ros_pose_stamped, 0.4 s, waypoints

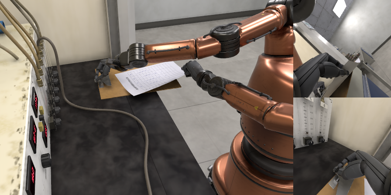R 759 -265 25, 59 0 -80, 20 -97 14, 0, tips 18 32 103, 14 48 104, 5 37 58, -8 34 51. L 418 -167 42, 11 -69 -72, -13 70 -70, 0, tips 13 -34 106, 14 -44 106, 5 -37 62, -9 -34 55. Camera 834 647 597, -23 -77 -60, -96 29 0
right_pose: {position: {x: 0.7592, y: -0.2651, z: 0.0252}, orientation: {x: 0.943, y: 0.116, z: 0.310, w: 0.037}}
right_gripper: {position: 0.0000}
right_thumb: {thumb_x: 0.0185, thumb_y: 0.0317, thumb_z: 0.1030}
right_index: {index_x: 0.0143, index_y: 0.0480, index_z: 0.1045}
right_middle: {middle_x: 0.0053, middle_y: 0.0368, middle_z: 0.0581}
right_ring: {ring_x: -0.0080, ring_y: 0.0342, ring_z: 0.0513}
left_pose: {position: {x: 0.4178, y: -0.1670, z: 0.0422}, orientation: {x: -0.083, y: 0.922, z: -0.376, w: 0.028}}
left_gripper: {position: 0.0000}
left_thumb: {thumb_x: 0.0125, thumb_y: -0.0340, thumb_z: 0.1060}
left_index: {index_x: 0.0138, index_y: -0.0444, index_z: 0.1058}
left_middle: {middle_x: 0.0048, middle_y: -0.0366, middle_z: 0.0624}
left_ring: {ring_x: -0.0087, ring_y: -0.0339, ring_z: 0.0552}

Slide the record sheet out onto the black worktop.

right_pose: {position: {x: 0.7586, y: -0.2664, z: 0.0146}, orientation: {x: 0.945, y: 0.115, z: 0.303, w: 0.035}}
right_thumb: {thumb_x: 0.0134, thumb_y: 0.0300, thumb_z: 0.1036}
right_index: {index_x: 0.0141, index_y: 0.0472, index_z: 0.1044}
right_middle: {middle_x: 0.0052, middle_y: 0.0368, middle_z: 0.0580}
right_ring: {ring_x: -0.0080, ring_y: 0.0342, ring_z: 0.0512}
left_pose: {position: {x: 0.4186, y: -0.1636, z: 0.0531}, orientation: {x: -0.084, y: 0.923, z: -0.376, w: 0.027}}
left_gripper: {position: 0.0003}
left_thumb: {thumb_x: 0.0144, thumb_y: -0.0540, thumb_z: 0.0989}
left_index: {index_x: 0.0177, index_y: -0.0253, index_z: 0.0978}
left_middle: {middle_x: 0.0053, middle_y: -0.0367, middle_z: 0.0576}
left_ring: {ring_x: -0.0087, ring_y: -0.0339, ring_z: 0.0522}
